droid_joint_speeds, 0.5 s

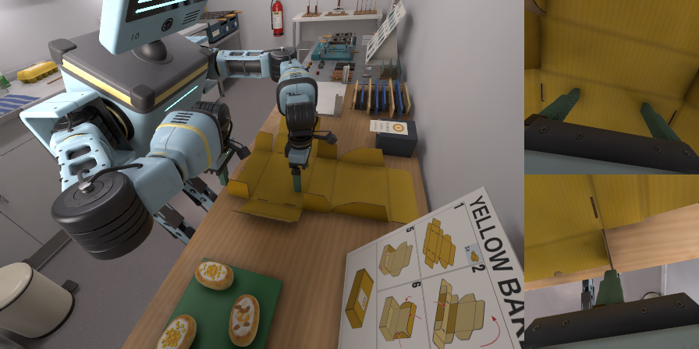R joints 124 38 -93 135 96 -87 95, 330 -127 64, -5 -1 -100, 3 -100 1, 0. L joints 119 10 -97 82 89 -83 73, 531 1 15, 4 0 -100, 2 -100 0, 108. Torso joints 379. Base. Camera 645 -554 533, -31 68 -67, 94 33 -9

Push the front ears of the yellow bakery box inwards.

[0.01, 0.00, 0.05, -0.01, 0.02, -0.03, -0.02, 0.99, 0.04, 0.00, 0.03, 0.01, 0.02, -0.05, 0.01, 0.02, 0.000, 0.000, 0.000, 0.000]
